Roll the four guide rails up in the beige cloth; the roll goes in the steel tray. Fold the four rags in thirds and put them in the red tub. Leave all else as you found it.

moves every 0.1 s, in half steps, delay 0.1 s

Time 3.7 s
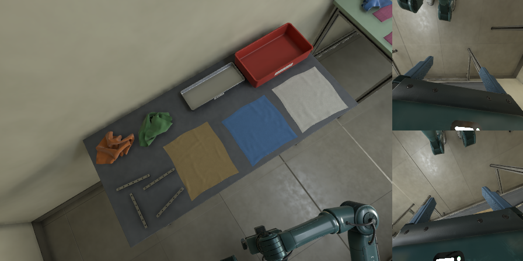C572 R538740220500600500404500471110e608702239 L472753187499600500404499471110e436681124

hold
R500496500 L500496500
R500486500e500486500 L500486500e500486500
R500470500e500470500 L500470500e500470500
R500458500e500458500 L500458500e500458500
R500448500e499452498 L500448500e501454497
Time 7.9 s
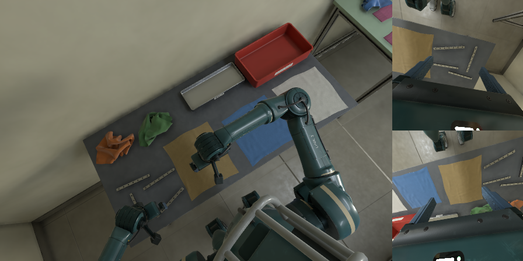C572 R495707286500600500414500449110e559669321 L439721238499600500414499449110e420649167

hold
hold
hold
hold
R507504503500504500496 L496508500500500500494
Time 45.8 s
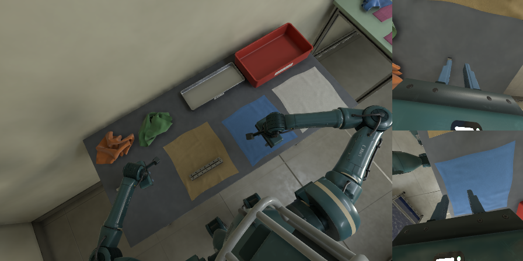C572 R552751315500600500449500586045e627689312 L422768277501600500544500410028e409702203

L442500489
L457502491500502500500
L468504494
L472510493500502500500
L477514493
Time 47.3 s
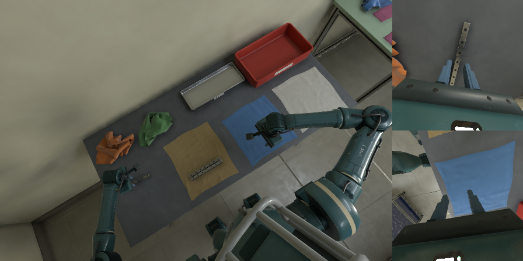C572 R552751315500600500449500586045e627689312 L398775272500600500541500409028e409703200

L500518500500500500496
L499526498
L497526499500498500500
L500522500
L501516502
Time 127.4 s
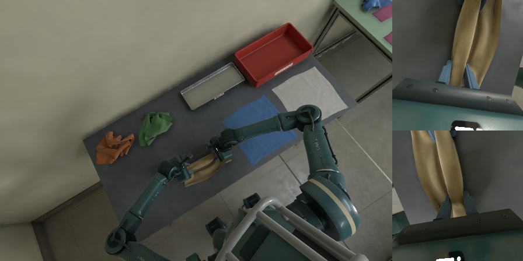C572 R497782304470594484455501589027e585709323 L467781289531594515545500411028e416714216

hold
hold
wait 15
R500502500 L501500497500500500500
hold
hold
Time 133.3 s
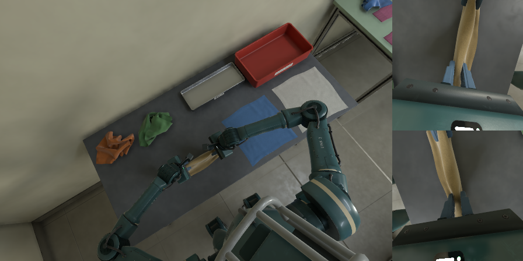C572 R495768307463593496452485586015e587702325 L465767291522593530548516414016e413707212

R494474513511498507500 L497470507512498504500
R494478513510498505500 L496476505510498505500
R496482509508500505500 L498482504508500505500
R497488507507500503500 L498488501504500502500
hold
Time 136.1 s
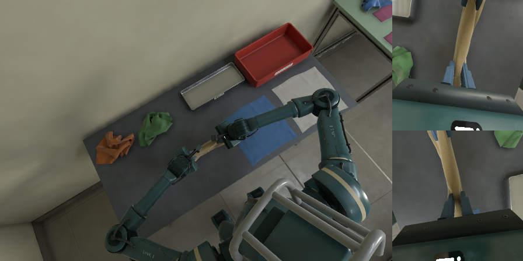C572 R502761320457590504450472582015e597698334 L473760302515591540550527418016e420705220

B502493500
B501494500
B501496500
B501497500
hold
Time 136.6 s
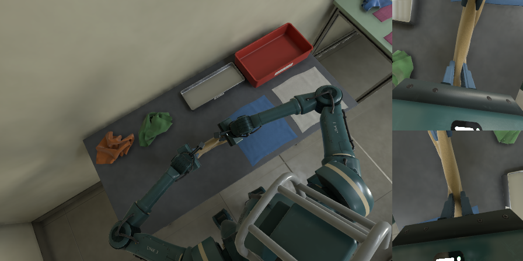C572 R504761322457590504450473582015e600698337 L475760305515591540550527418016e423705223

hold
B500499500
B501497500
B501496500
B502495500
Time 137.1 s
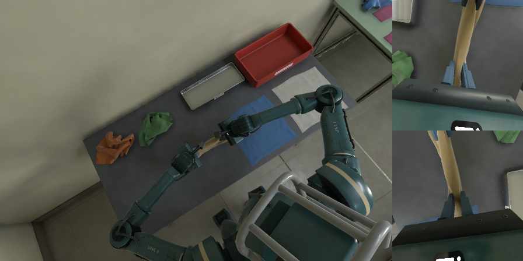C572 R505761323458590505450472582015e600698337 L476760305515590540550527418016e424705223

B502494500
B502492500
B502491500
B503491500
B503491500
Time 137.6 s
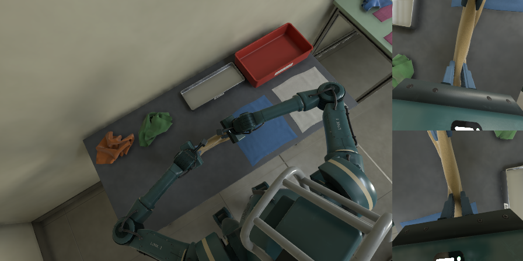C572 R507761326458590505450472582015e603698340 L478760308515590540550527418016e426705226

B503490500
B503490500
B503490500
B503490500
B503490500
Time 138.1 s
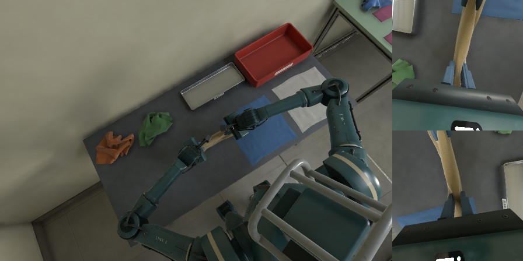C572 R511761330457590504450472582015e606698344 L482760312515591540550527418016e430705230

B502491500
B502492500
B502493500
B502494500
B501496500
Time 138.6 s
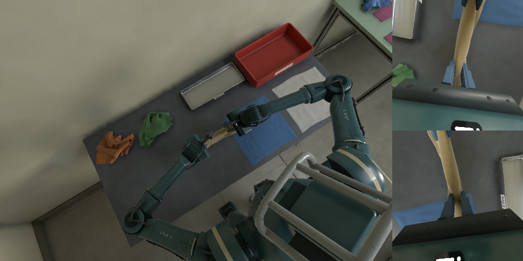C572 R514761333457590505450472582015e610698348 L485760316515590540550527418016e433705234

B501497500
hold
hold
B500499500
B501497500
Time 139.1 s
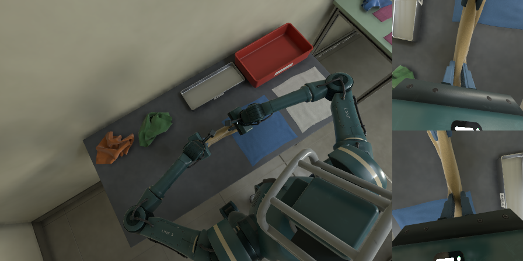C572 R515761334457590504450473582015e611698349 L486760317515591540550527418016e434705235

B501496500
B501495500
B502493500
B503492500
B503491500
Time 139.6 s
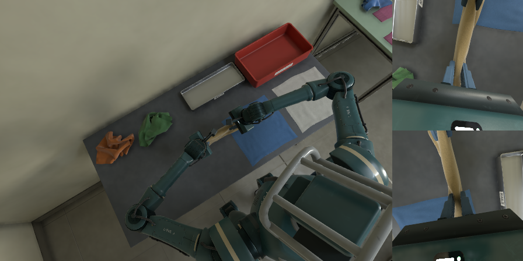C572 R517761336458590505450472582015e612698350 L488760318515590540550527418016e436705236

B502491500
B502490500
B503490500
B503490500
B503490500
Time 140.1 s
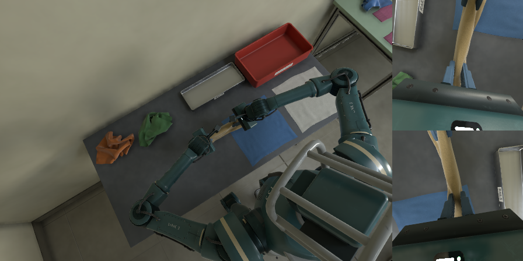C572 R521761340457590505450472582015e616698354 L491760322515590540550527418016e439705240

B503490500
B503490500
B503491500
B502492500
B502493500
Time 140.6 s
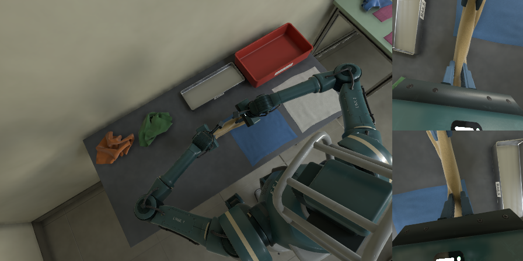C572 R524761344457590504450472582015e619698358 L495760326515591540550527418016e443705244

B502494500
B502495500
hold
B500498500
hold
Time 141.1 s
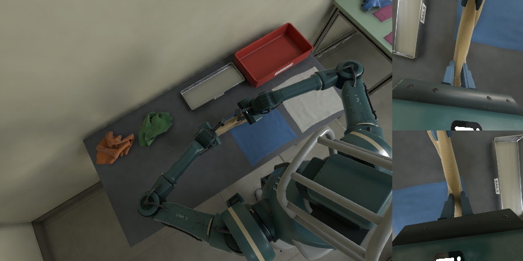C572 R526761346457590504450473582015e621698360 L497760329515591540550527418016e445705246

B500499500
B501498500
B501496500
B502495500
B502494500
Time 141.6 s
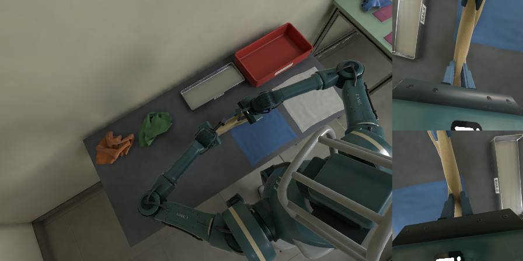C572 R527761347458590505450472582015e622698361 L498760329516590540550527418016e445705247

B502493500
B502491500
B503491500
B503490500
B503490500
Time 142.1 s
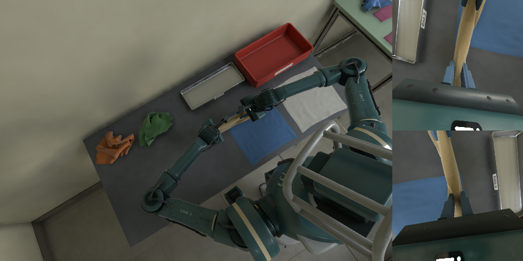C572 R530761350457590505450472582015e625698364 L501760332515590540550527418016e448705250

B503490500
B503490500
B503490500
B503490500
B502491500
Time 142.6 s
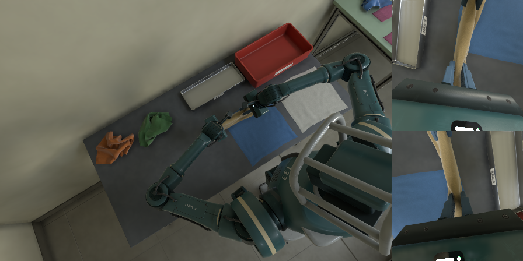C572 R533761354457590505450472582015e629698368 L504760336515591540550527418016e452705254

B502492500
B502493500
B502494500
B501496500
B501497500
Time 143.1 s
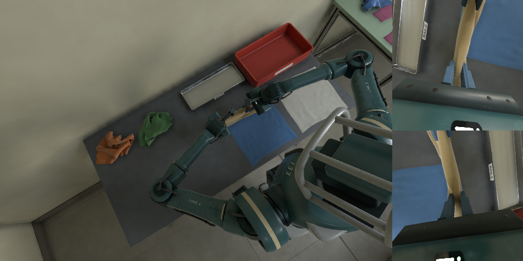C572 R536761357457590504450472582015e632698371 L507760340515591540550527418016e455705257

hold
hold
hold
hold
R500500500500500500500 L500498500500500500500
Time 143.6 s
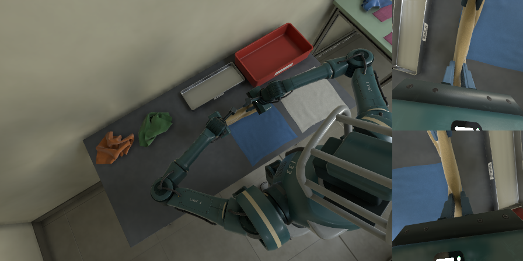C572 R537761358457590504450472582015e632698372 L508760340515591540550527418016e456705258

L500498500
hold
L501496497
hold
hold
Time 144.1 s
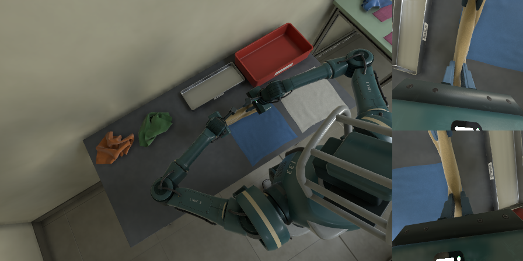C572 R537762358458590504450473582015e632698372 L508760340515591539550527418016e456705258

hold
R500492507 L500492507
R496486517 L496486517
R492480526 L492480526
R489478532503500501500 L488478531503500501500
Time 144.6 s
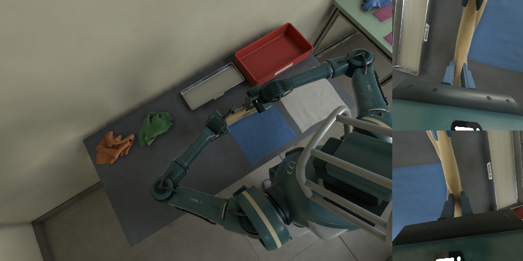C572 R537760359458590504450473582015e632698372 L507759342515591539550527418016e456705259

R487476536 L487476536
R485476540501500502500 L485478540
R484480543501500502500 L484480543
R482482544 L482484544503500501500
R480488543503500501500 L481488542
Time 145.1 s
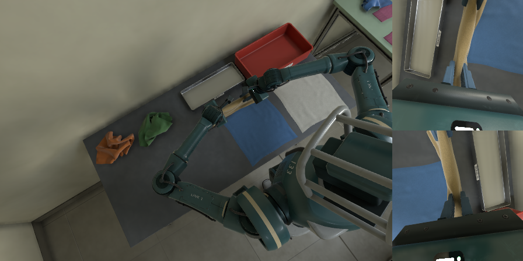C572 R533755369457590505450472582015e631695372 L504754352515590540550528418016e457703265

R477494542 L479492541
R474498546 L474498546501500502500
R472500550502500503500 L471500553
R468500555 L469502557
R466502559 L466502559503502501500
